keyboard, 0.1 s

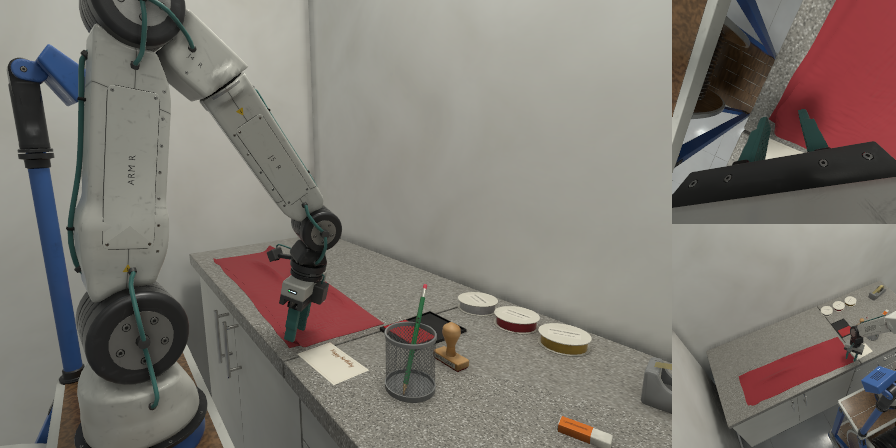R -92 371 764, -22 97 9, 34 -1 94, 40. Camera 402, -1 20 98, 100 3 0

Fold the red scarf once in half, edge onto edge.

> r12 w1
